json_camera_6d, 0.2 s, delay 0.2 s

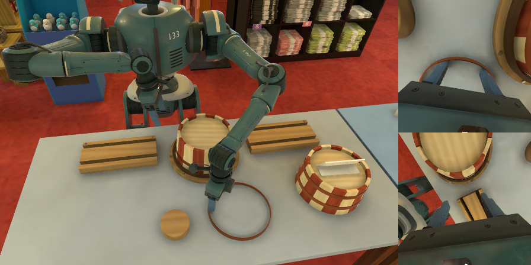R -136 -62 965, 17 70 69, -8 71 -70, 74. L 61 218 939, -2 71 70, 46 -62 64, 74. Base. Camera 830, 1 -71 -70
{"right": {"position": [-0.136, -0.062, 0.965], "rotation": [0.982, -0.059, -0.178, -0.083, 0.712, -0.697], "gripper": 0.074}, "left": {"position": [0.061, 0.218, 0.939], "rotation": [-0.887, -0.335, 0.318, 0.461, -0.616, 0.638], "gripper": 0.074}, "base": [0.000, 0.000, 0.000]}

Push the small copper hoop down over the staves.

{"right": {"position": [-0.107, -0.027, 0.930], "rotation": [0.983, -0.067, -0.170, -0.072, 0.712, -0.698], "gripper": 0.074}, "left": {"position": [0.060, 0.206, 0.930], "rotation": [-0.888, -0.336, 0.314, 0.459, -0.617, 0.639], "gripper": 0.074}, "base": [0.000, 0.000, 0.000]}
